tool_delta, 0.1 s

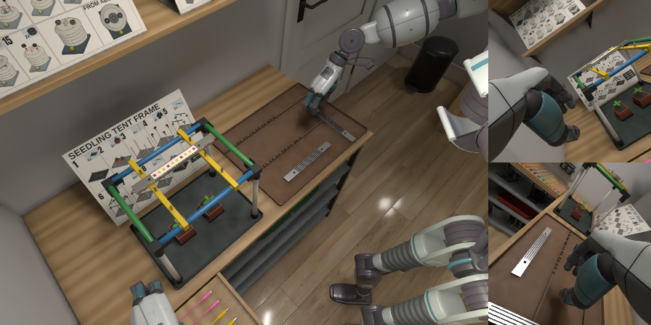R 265 862 852, -6 100 2, -76 -4 -65, 37, tips 22 29 153, 33 86 154, 9 87 154. L -172 669 113, -25 91 34, 54 42 -73, 36, tips 21 -30 153, 33 -86 155, 9 -86 154. Base. Camera 1003, -1 82 57, 100 1 0

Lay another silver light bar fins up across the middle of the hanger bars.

R517457528501500500499t500500500i500500500m500500500 L500500500500500500499t500500500i500500500m500500500 B500500500
